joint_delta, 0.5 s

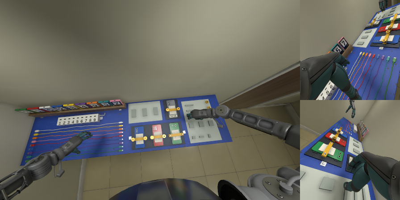R joints 30 83 -80 104 124 -28 -91, 315 -362 86, 0 0 -100, 31 95 0, 39, tips 15 20 124, 24 74 126, 6 74 125, -10 40 66. L joints 40 106 -100 125 -7 2 66, 252 414 155, 0 0 -100, -82 57 0, 96, tips 15 12 123, 21 -106 124, 4 -106 125, -13 -107 122. Torso joints 583. Base. Head -9 69. Camera 215 -8 864, 36 -5 -93, -15 -99 0

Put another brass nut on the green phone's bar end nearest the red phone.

R480485566299670385363501t500500500i500500500m500500500r500500499 L499500501500500500500500 B500500500 E499500
